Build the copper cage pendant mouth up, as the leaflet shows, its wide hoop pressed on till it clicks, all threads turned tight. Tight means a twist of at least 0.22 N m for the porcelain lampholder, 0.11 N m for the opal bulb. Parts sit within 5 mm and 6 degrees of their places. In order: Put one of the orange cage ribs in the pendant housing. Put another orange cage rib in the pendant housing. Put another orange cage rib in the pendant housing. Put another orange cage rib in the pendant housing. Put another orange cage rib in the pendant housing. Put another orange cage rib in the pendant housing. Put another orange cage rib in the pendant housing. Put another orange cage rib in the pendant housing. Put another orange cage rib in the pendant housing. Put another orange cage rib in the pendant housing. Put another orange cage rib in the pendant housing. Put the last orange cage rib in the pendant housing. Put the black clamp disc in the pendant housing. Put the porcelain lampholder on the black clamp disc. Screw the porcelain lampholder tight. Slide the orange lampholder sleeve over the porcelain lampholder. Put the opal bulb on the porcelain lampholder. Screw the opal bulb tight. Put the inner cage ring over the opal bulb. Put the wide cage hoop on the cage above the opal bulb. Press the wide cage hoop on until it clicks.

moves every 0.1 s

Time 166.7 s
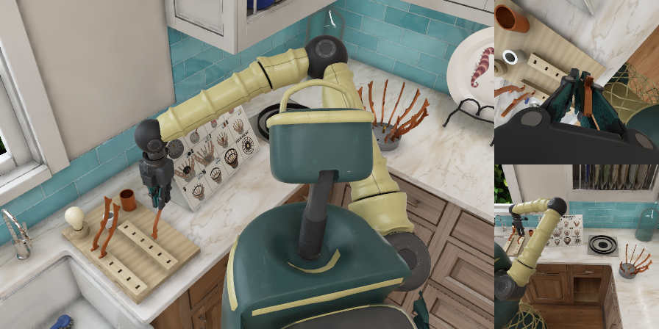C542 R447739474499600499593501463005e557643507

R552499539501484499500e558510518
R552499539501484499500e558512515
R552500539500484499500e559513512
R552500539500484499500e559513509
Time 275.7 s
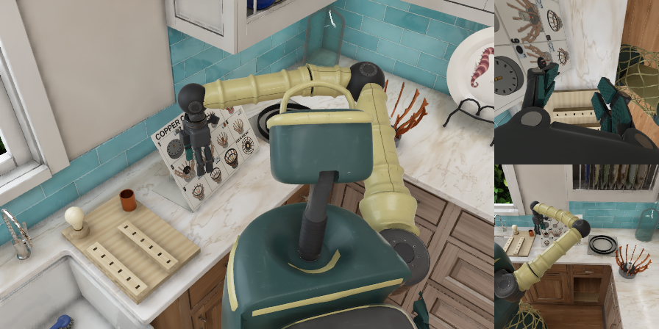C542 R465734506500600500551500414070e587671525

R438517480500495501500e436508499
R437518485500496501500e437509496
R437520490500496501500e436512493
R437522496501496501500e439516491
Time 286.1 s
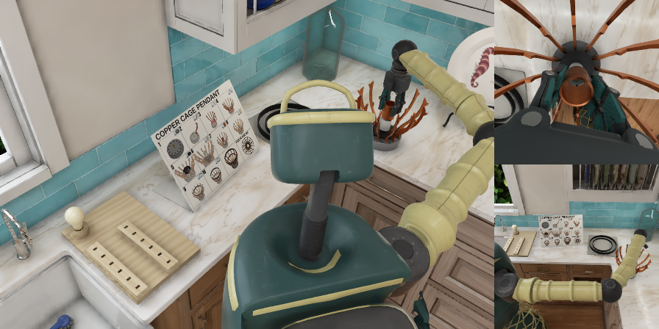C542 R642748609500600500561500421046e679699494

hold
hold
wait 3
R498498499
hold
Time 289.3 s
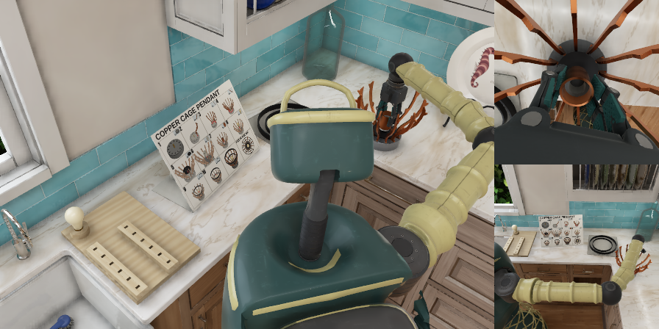C542 R641760609500600501561501421046e680703494

R499504499
R499504499
R499505499
R499505500
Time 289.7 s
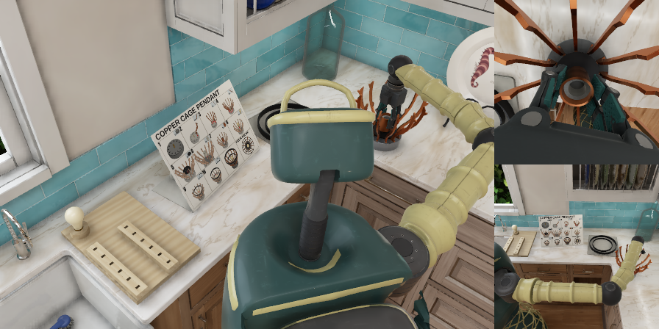C542 R641763608500600501561501421046e680704494

R499504500
R499504499
R499504499
R499503499
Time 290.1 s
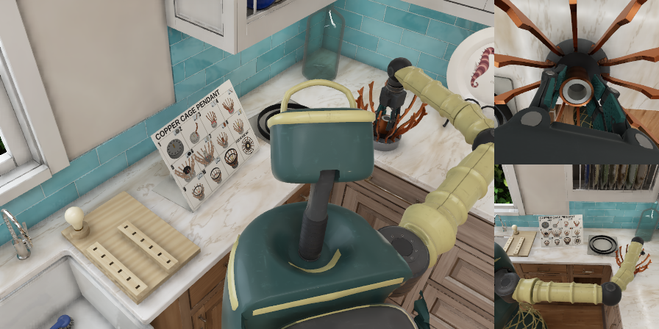C542 R641765608500600501561501421046e680704494

hold
hold
R499499500500500500512
hold
hold
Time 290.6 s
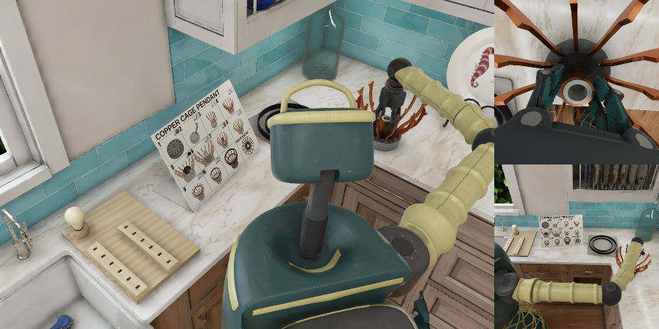C542 R641765609500600501561501421058e680704494

hold
hold
hold
R499493498500499500500
R498485498
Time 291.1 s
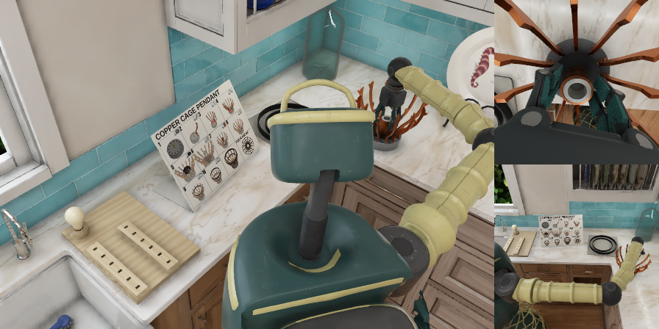C542 R641764608500600501562501422058e680704494

R495473497500499500500e500494499
R492464495500498500500e500492499
R487453493500497499500e499487499
R482446490500496499518e498484500
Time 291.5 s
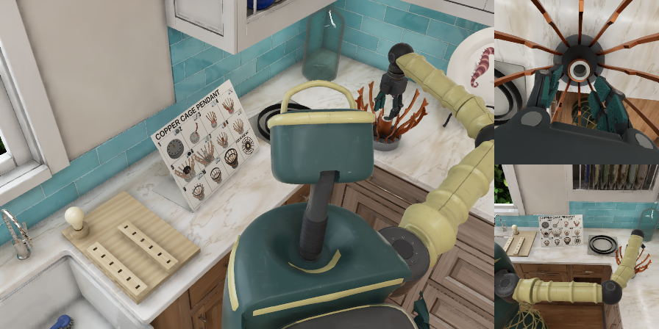C542 R637747606500600502565501424058e680700493

R472446487499495500500
R463450484499494500500
R455457480499493500500
R450465476500493500500e495488502
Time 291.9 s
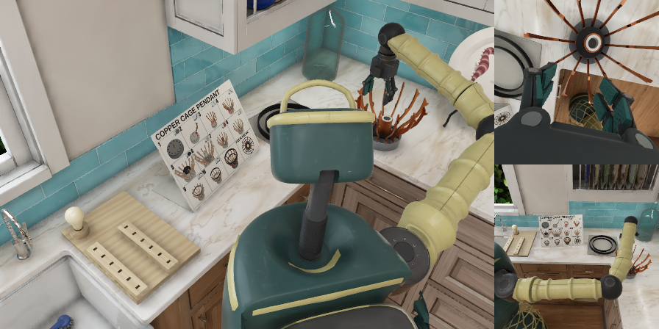C542 R621727598500600501571501430076e678692493

R447472473500494500500e494492504
R445478471499495500500e491492507
R443484471499495501500e490490507
R443488469499495501500e489491508
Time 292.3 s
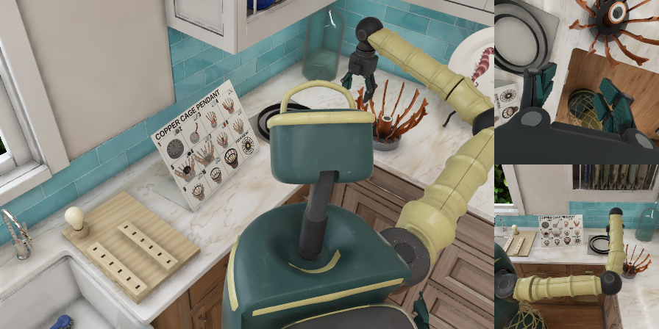C542 R598718585500600502577501436076e675688495

R443491468499495501500e488492509
R442494468499495500500e485493512
R441497468499495500500e483493513
R441498468499495501500e481493514
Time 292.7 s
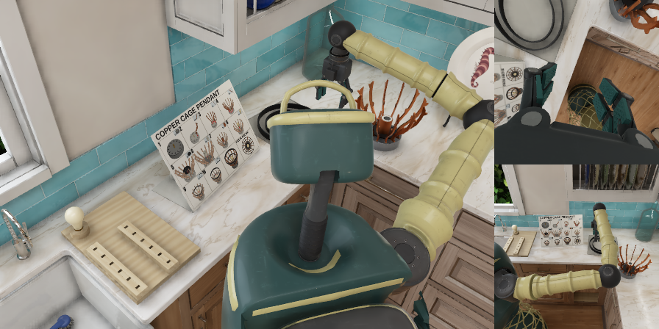C542 R574716571501600502581500442076e669685500

R442499468499496501500e479493515
R442500467499496501500e476492516
R441502468499496501500e473491517
R441502468499496500500e470491518
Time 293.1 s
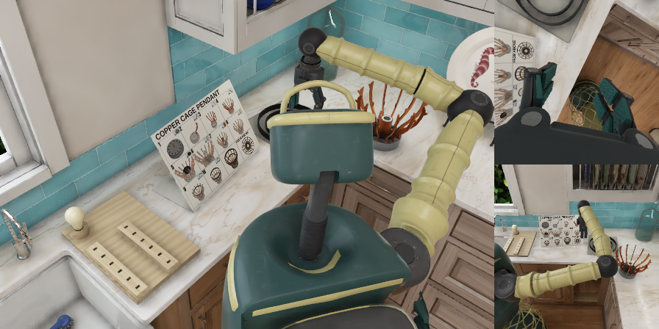C542 R550716557500600501585500447076e659681506

R442503468499496500500e467492519
R442504468499496501500e466492518
R442504468500496501500e463492518
R442504469500496501500e459492518
